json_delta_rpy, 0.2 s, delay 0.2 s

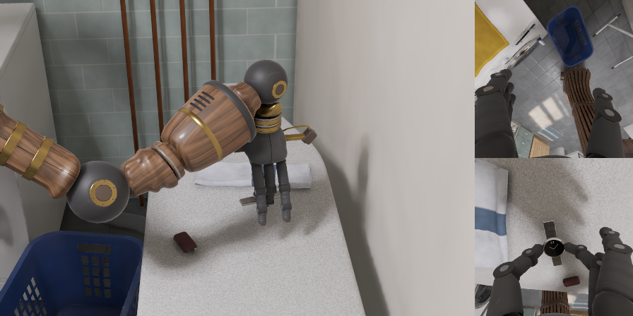R 575 -525 944, 0 1 -100, -55 -84 -1, 32, tips 0 -26 144, 23 79 145, 0 24 146, -23 78 145. L 436 369 1168, 0 0 -100, 0 -100 0, 126, tips 0 76 145, 23 -74 147, 0 -74 147, -23 -74 147. Camera -296 -1265 1755, 62 57 -54, 67 -74 -1

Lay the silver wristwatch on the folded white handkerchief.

{"right": {"position": {"x": 46.6, "y": 26.9, "z": -0.9}, "rotation": {"roll": -0.2, "pitch": 0.4, "yaw": -6.7}, "grip": 0.14}, "left": {"position": {"x": 0.1, "y": 1.7, "z": 0.0}, "rotation": {"roll": 0.0, "pitch": 0.0, "yaw": 0.3}}}
